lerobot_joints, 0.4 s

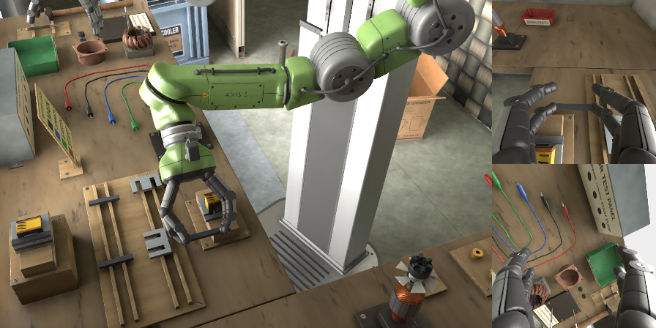R joints 42 -29 89 66 122 151 119, 390 -454 174, 19 -8 -98, 73 -65 20, 126, tips 18 -74 147, 18 74 147, -18 74 147, -18 -74 147. L joints -32 -28 76 46 85 126 -40, 472 180 67, 27 72 -63, 94 -35 1, 52, tips 18 34 146, 18 -34 147, -18 -35 147, -18 35 147. Torso joints 739. Base. Camera 756 615 695, -48 -56 -68, -76 65 0
{"right_j1.pos": 42.3, "right_j2.pos": -29.0, "right_j3.pos": 88.5, "right_j4.pos": 65.8, "right_j5.pos": 122.0, "right_j6.pos": 150.9, "right_j7.pos": 118.7, "right_grip.pos": 100, "right_thumb_x.pos": 18.4, "right_thumb_y.pos": -73.8, "right_thumb_z.pos": 146.7, "right_index_x.pos": 18.4, "right_index_y.pos": 73.6, "right_index_z.pos": 146.7, "right_middle_x.pos": -18.4, "right_middle_y.pos": 73.6, "right_middle_z.pos": 146.7, "right_ring_x.pos": -18.4, "right_ring_y.pos": -73.6, "right_ring_z.pos": 146.7, "left_j1.pos": -31.5, "left_j2.pos": -27.6, "left_j3.pos": 76.2, "left_j4.pos": 45.5, "left_j5.pos": 84.9, "left_j6.pos": 126.0, "left_j7.pos": -40.1, "left_grip.pos": 41, "left_thumb_x.pos": 18.4, "left_thumb_y.pos": 34.0, "left_thumb_z.pos": 146.3, "left_index_x.pos": 18.4, "left_index_y.pos": -33.5, "left_index_z.pos": 146.9, "left_middle_x.pos": -18.4, "left_middle_y.pos": -35.0, "left_middle_z.pos": 147.0, "left_ring_x.pos": -18.4, "left_ring_y.pos": 35.1, "left_ring_z.pos": 147.0, "t1.pos": 739.0, "forward.pos": 0.0, "left.pos": 0.0, "turn_left.pos": 0.0}

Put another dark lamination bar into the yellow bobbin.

{"right_j1.pos": 42.2, "right_j2.pos": -28.8, "right_j3.pos": 88.3, "right_j4.pos": 65.8, "right_j5.pos": 122.0, "right_j6.pos": 150.8, "right_j7.pos": 118.8, "right_grip.pos": 100, "right_thumb_x.pos": 18.4, "right_thumb_y.pos": -73.8, "right_thumb_z.pos": 146.7, "right_index_x.pos": 18.4, "right_index_y.pos": 73.6, "right_index_z.pos": 146.7, "right_middle_x.pos": -18.4, "right_middle_y.pos": 73.6, "right_middle_z.pos": 146.7, "right_ring_x.pos": -18.4, "right_ring_y.pos": -73.6, "right_ring_z.pos": 146.7, "left_j1.pos": -36.9, "left_j2.pos": -37.0, "left_j3.pos": 80.3, "left_j4.pos": 49.4, "left_j5.pos": 81.1, "left_j6.pos": 132.8, "left_j7.pos": -39.9, "left_grip.pos": 41, "left_thumb_x.pos": 18.4, "left_thumb_y.pos": 34.2, "left_thumb_z.pos": 146.3, "left_index_x.pos": 18.4, "left_index_y.pos": -33.8, "left_index_z.pos": 146.9, "left_middle_x.pos": -18.4, "left_middle_y.pos": -30.0, "left_middle_z.pos": 147.0, "left_ring_x.pos": -18.4, "left_ring_y.pos": 30.1, "left_ring_z.pos": 147.0, "t1.pos": 739.0, "forward.pos": 0.0, "left.pos": 0.0, "turn_left.pos": 0.0}
